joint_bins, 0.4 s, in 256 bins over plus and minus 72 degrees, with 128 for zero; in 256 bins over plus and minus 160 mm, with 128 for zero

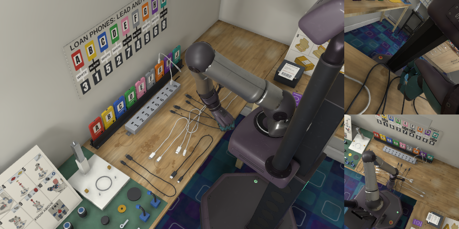R joints -35 58 -34 122 -145 -52 -36, 267 -11 10, 0 0 -100, -99 -15 0, 0, tips 18 44 103, 18 56 109, 7 45 63, -10 43 56, -22 42 51. Torso joints 685. Base. Camera -175 811 1168, 45 -47 -76, -72 -69 0

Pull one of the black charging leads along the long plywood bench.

127 125 126 129 126 126 129 0 128 129 128 128 128 128 128 128 128 128 128 128 128 128 128 128 128 128 128
